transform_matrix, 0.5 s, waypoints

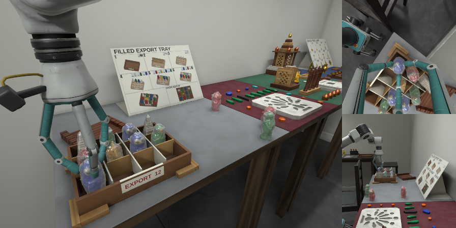R 526 191 84, 1 -1 -100, 100 6 1, 32, tips 0 -23 199, 20 11 199, -19 10 199. Base. Camera 211 219 320, 74 -53 -41, -58 -81 -1
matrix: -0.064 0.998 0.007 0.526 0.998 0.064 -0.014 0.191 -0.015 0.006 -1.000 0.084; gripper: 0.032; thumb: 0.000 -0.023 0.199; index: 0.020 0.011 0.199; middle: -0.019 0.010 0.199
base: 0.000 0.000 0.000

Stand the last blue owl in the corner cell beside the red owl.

matrix: -0.065 0.998 0.009 0.526 0.998 0.065 -0.013 0.191 -0.014 0.008 -1.000 0.072; gripper: 0.034; thumb: 0.000 -0.024 0.198; index: 0.021 0.012 0.199; middle: -0.021 0.010 0.199
